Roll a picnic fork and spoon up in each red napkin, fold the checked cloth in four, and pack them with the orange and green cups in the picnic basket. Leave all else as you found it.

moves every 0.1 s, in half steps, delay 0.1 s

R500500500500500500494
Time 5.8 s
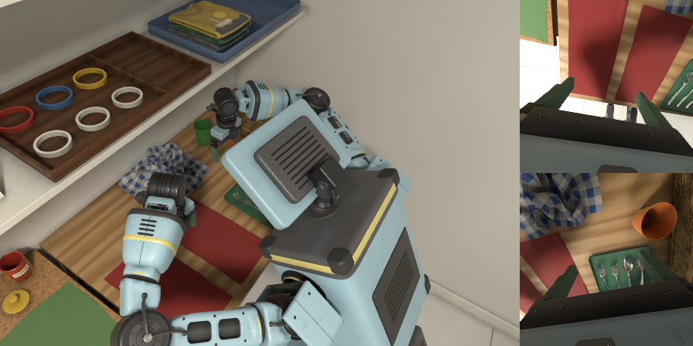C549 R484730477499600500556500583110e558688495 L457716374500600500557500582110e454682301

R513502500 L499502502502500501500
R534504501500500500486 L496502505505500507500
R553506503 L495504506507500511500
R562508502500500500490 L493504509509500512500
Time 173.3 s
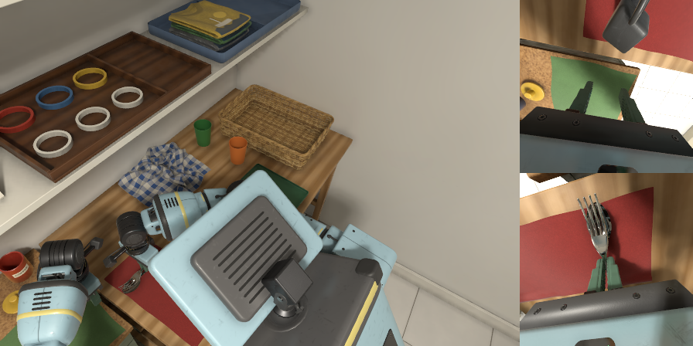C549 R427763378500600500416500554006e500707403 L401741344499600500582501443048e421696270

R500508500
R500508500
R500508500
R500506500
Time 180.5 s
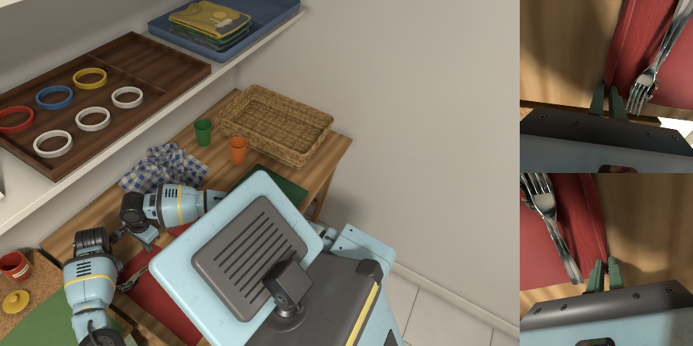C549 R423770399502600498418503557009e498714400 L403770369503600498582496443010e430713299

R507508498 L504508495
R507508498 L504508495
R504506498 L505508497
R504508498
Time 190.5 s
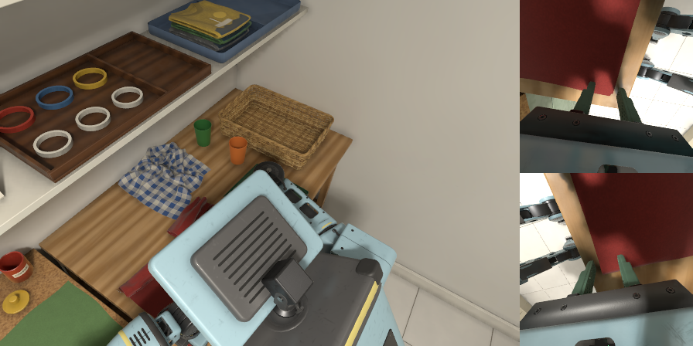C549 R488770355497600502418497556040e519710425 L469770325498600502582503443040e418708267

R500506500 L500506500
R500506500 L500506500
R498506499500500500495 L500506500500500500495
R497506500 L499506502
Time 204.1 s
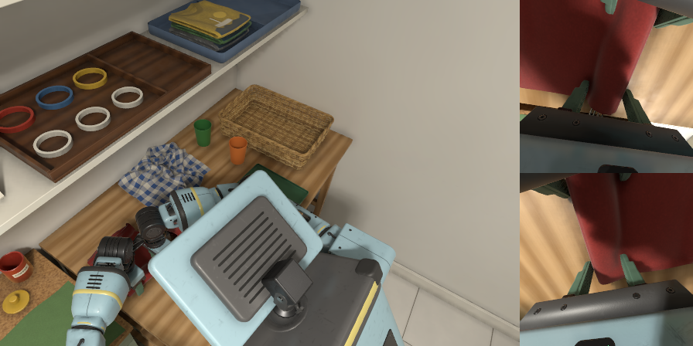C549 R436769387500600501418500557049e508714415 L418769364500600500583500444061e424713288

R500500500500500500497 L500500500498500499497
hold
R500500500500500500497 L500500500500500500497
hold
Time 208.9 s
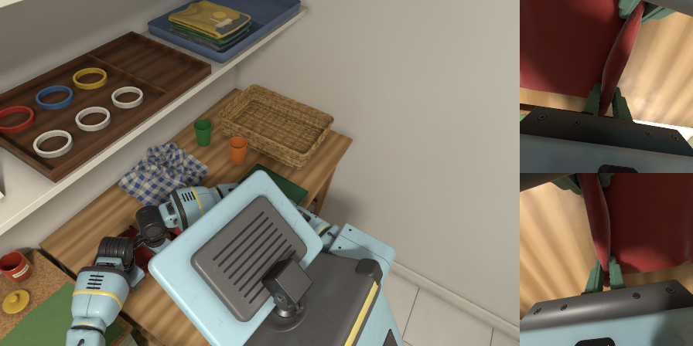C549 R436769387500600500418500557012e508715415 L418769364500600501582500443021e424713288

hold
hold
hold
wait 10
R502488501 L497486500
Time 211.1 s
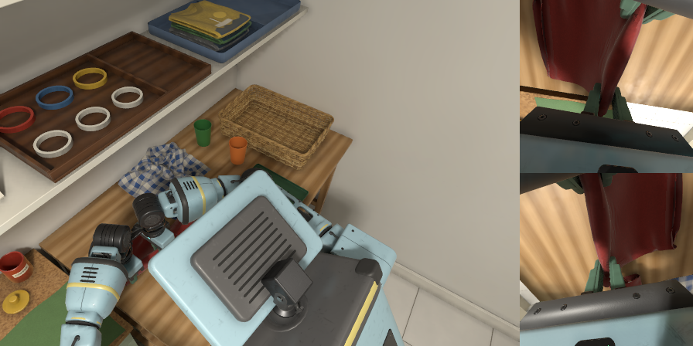C549 R438752386500600500418500557012e509707415 L420752363500600500582500443021e424706287

R526448483500498500500 L525444481
R529450482 L526448480
R530454481 L527454478
R532458479502498501500 L528458477500500503500
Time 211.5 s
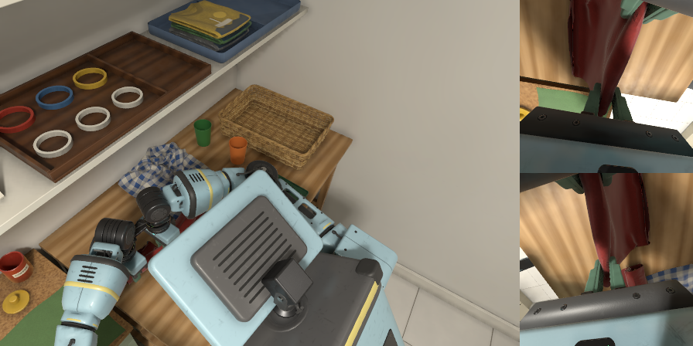C549 R444741382500600500418500557012e512701417 L426741359500600500582500443021e424699284

R533464477503498502500 L528460477502500504500
R534466479503500502500 L531464476
R534468479502500501500 L533468475500498503500
R534472479502498501500 L533472475e501476483
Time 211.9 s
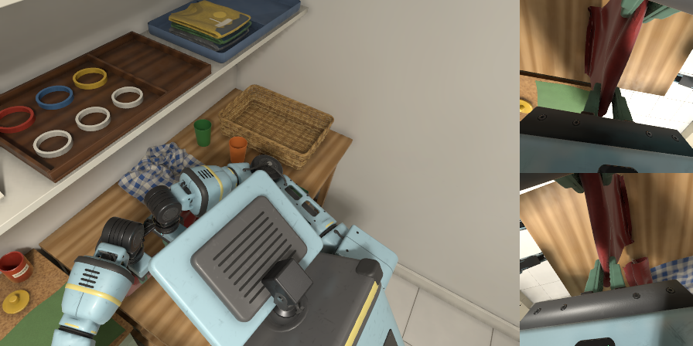C549 R451733377498600502418497557012e514697419 L433733354498600501582502443021e423695280

R533478477502498501500e513478505 L531474476502500501500
R532482479502500501500e516470505 L527478478503500502500
R526484483502500501500e518466504 L525482481
R516492490e512476501 L514492488
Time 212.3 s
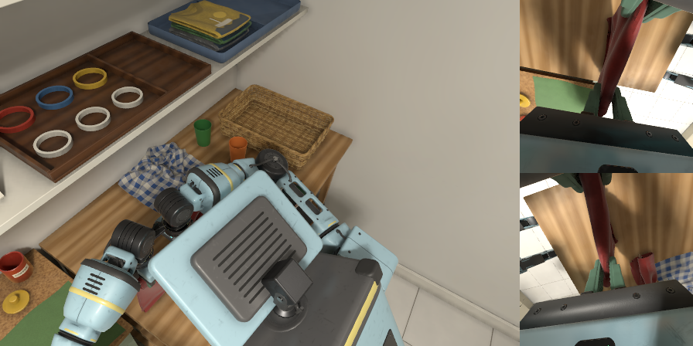C549 R458728372496600503418495557012e517692420 L440728349496600503582505443021e423691276

hold
hold
hold
hold
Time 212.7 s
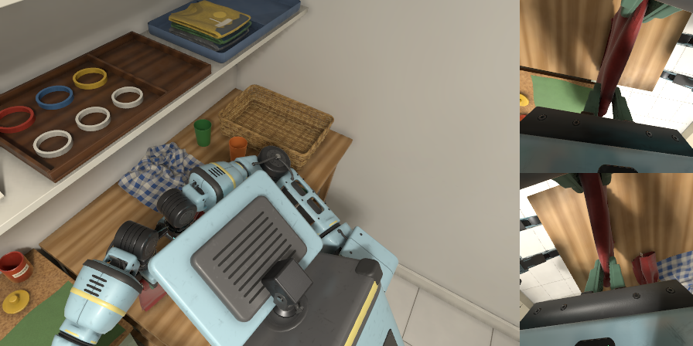C549 R459728372496600503418495557012e519689420 L441728348496600503582505443021e423691275

hold
hold
hold
hold
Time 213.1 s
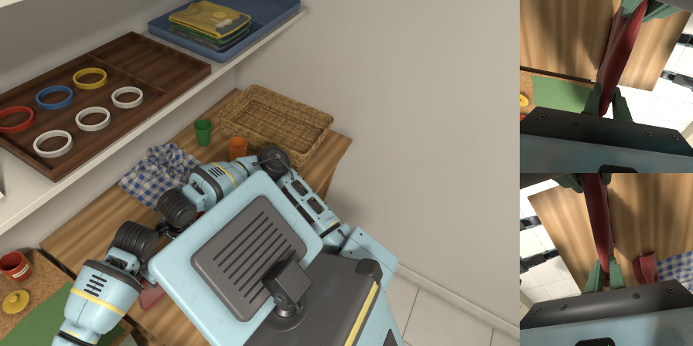C549 R459728372496600503418495557012e519689420 L441728348496600503582505443021e423691275

hold
R489502507500498500500 L488500506500500503500
R479504514502498501500 L477502513
R472508519 L471506518500498503500
R470510522503498502500 L468508521500498503500
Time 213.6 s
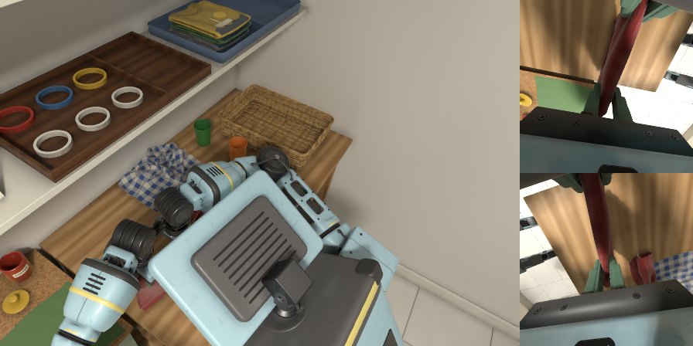C549 R456728374495600503418494557012e518689420 L438728350495600503582506443021e423691276

R467512523 L466510521502500504500
R467514523502498504500 L466512521502500504500
R466516524502498504500 L462514523502498504500
R465518526502498504500 L462516526503500505500
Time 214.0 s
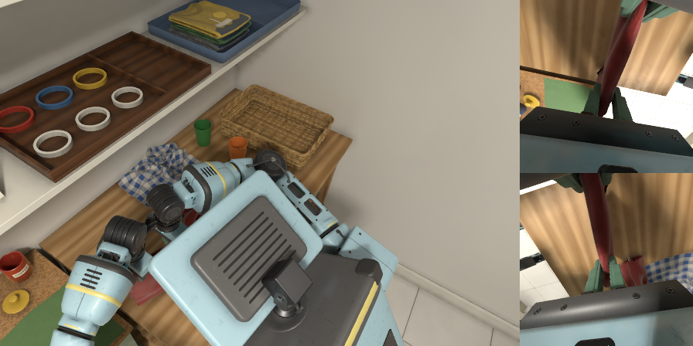C549 R449730378493600505418492556012e516691419 L431730355493600504582508444021e423693279

R462524526505500504500 L460520525503500505500
R461528528505500504500 L460526525503500505500
R462532526503498505500e488512493 L460530525502498507500
R463534524503498505500e492510494 L462532526502498507500
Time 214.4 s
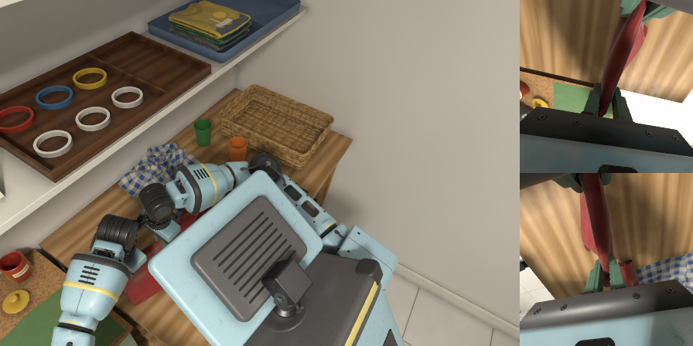C549 R441735384490599507418488556012e513694417 L423735361490599507582512444021e424695282

R465536526505498507500 L463532524505500507500e501510511
R466538524505498507500 L464536523505500507500
R468540521503500505500 L466536521505500507500
R471546521503500505500 L470544519503500505500
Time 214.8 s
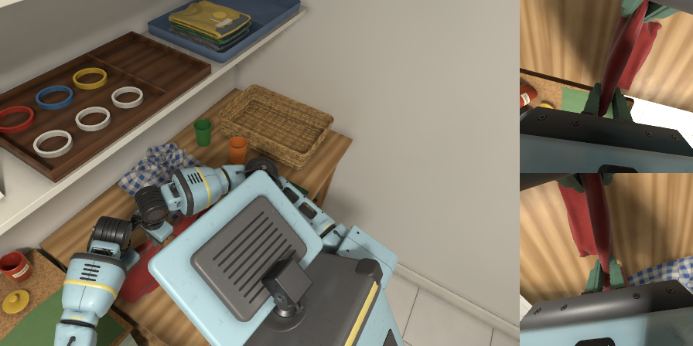C549 R433743389486598510419483555012e512696416 L415743366486599509581517444021e424698285

R471544521505498507500 L471540521505500507500
R474546517505498507500 L475540519505498507500
R476544514505498507500 L478540516505498507500
R480544512503498505500 L479540514504500508500
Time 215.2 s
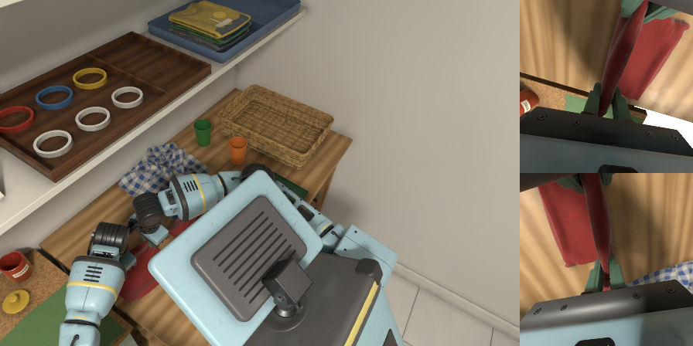C549 R427752394482597513420478555012e510702415 L409752370482598512581522445021e424704287

R483544512503498505500 L480538512505500507500
R484542510503500505500 L484538510503500505500
R485538509503500505500 L487536507503500505500
R489538507503498505500 L489532507503500505500
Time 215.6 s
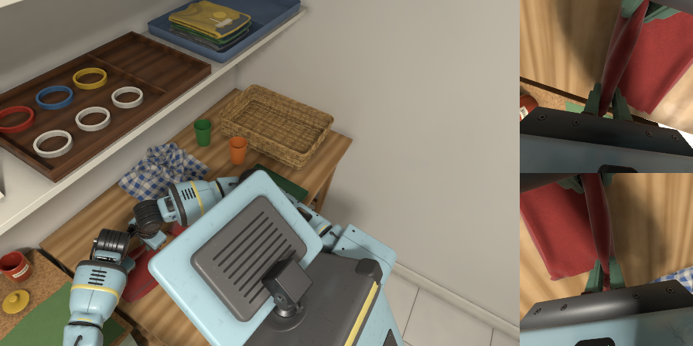C549 R424761396478596515421473555012e508707414 L405761372477596515579527445021e424709288

R493534505503498505500 L492530507503500505500e500508500
R493528505 L493526505
R496518502502498501500 L498512503
L500504500502498501500
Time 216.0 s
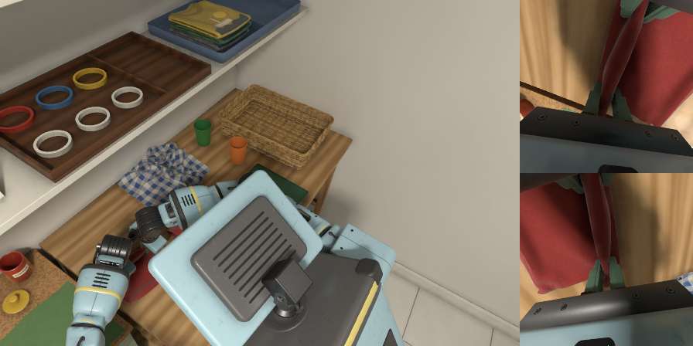C549 R422768397475595517421470554012e508711414 L404767374475595517578530446021e424711288

L500500500
hold
R500502500 L499498502
R495498503502500501500 L493496505
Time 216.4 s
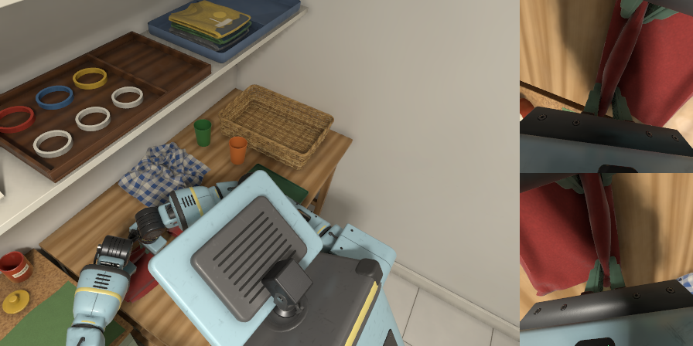C549 R422768397475595517421469553012e508711414 L404767374474595517579531447021e424712288

R488494509 L487492510502500501500
R483494512503500502500 L482492514503500502500
R480498512 L480496515503502502500
R479502514503498502500 L478500516503500502500
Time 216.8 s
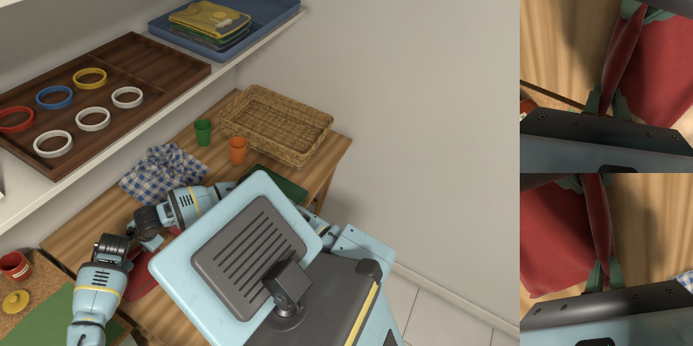C549 R419767399473595519422467554012e507711413 L401766376473595518578532447021e425712290

R479504514 L478502516
R483508512 L482506514500500503500
R487510507 L487508510
R492508504 L493506505
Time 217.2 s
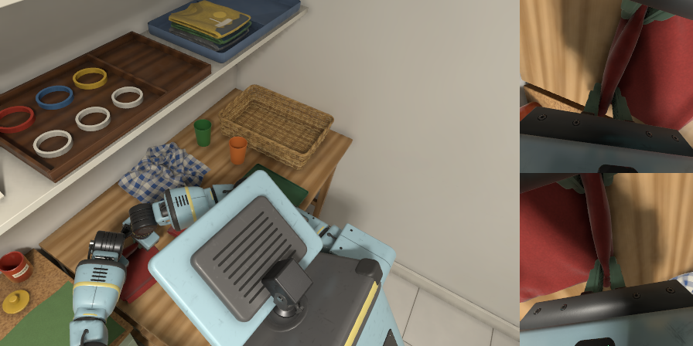C549 R415768402473594520422466553012e505712410 L397767379472594519577534446021e426713293

hold
hold
hold
R499502502499500502510 L499498502501500498507
R497500500499498502514 L498496503501500498514
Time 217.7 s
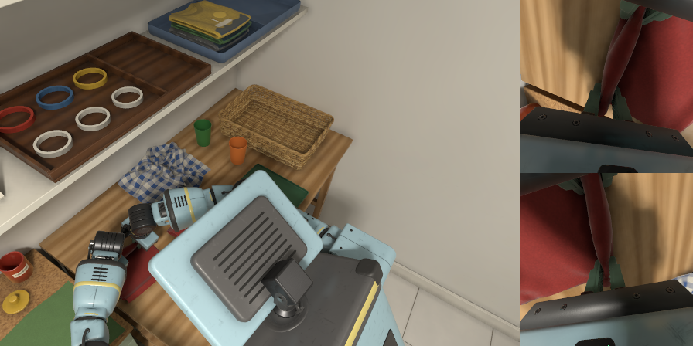C549 R414768403472594520422466553012e504713410 L396768379472594519577534446020e427713294

R496500502500498500500 L495498503
L495498503
hold
R499502502
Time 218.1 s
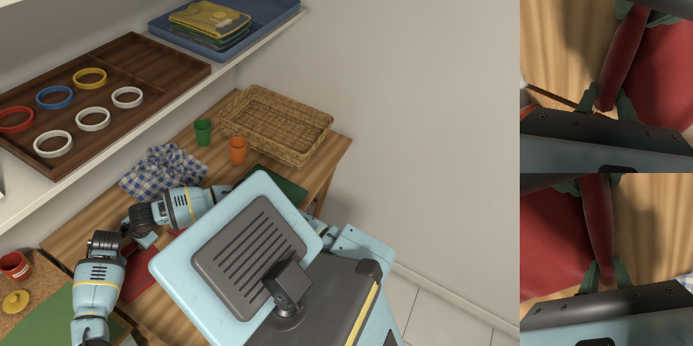C549 R413768403472594519422466553026e504713409 L395767380472594520577534447035e427713294

hold
hold
hold
R502486501e503482502 L501486498
R504472498498500499504e505478504 L504472498500500500503
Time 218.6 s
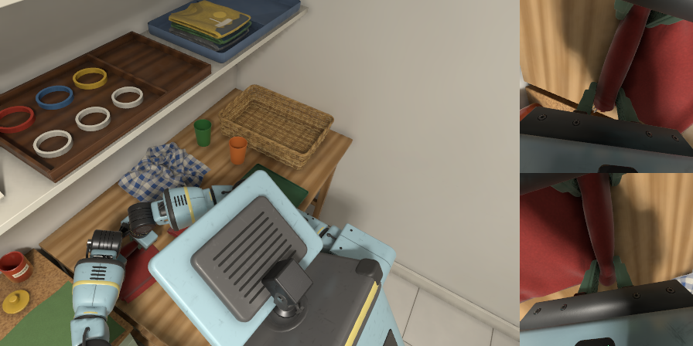C549 R413768403472594519422466553026e504713409 L395767380472594519577534447035e427713294

R508462496 L507462495498498499500
R509462495500502497500 L511464493497498498500
R513464493498502496500 L513466490498500496500
R518472486497500495505 L518476486497500495500
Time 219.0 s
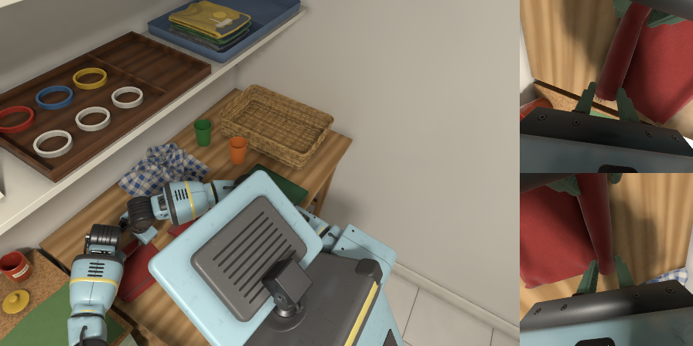C549 R415760402473595519422467554030e505708410 L397759379473595518578532447038e427709294

R525478481495500491500 L524482478493500492500e496480489
R531484476490500487503 L530486468491500488504
R538488471490500487500 L535490459491500485500
R541490466491500485500 L537494456490500484500
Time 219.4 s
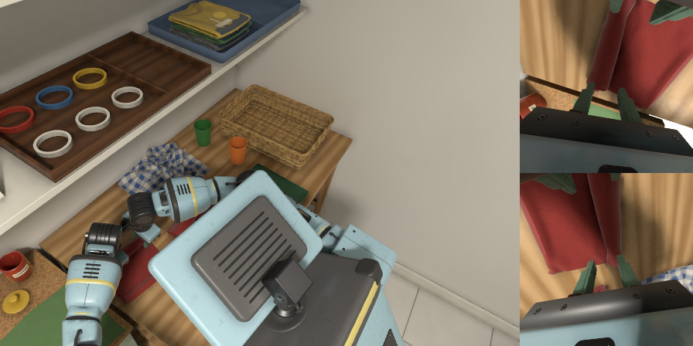C549 R421755397480597513420476555038e506706411 L403755373480597514580524445042e425706290

R541494466491500485500e509490507 L536496460490500487500
R539500470491500488504 L534502463491500488500
R537508473493500489500 L531508466493500489500
R535516474495500491500 L529516469495500491503
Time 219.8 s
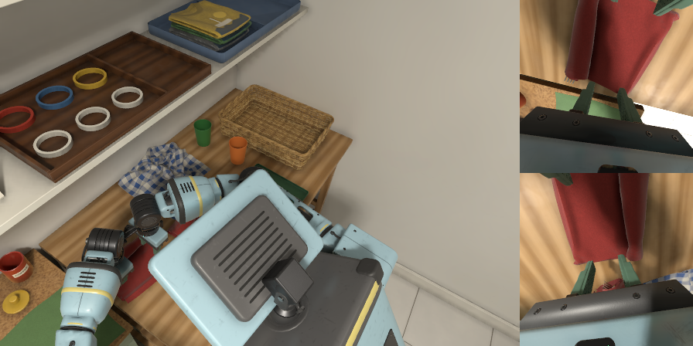C549 R430755390490599507418487556042e508704413 L411755364489599507582513444042e423705285

R531516476495500493500 L527518473493500492500
R530520478495500493500 L524520476495500493500
R528522481495500493500 L520520480497500495500
R522518484497500495500 L518520484497500495500
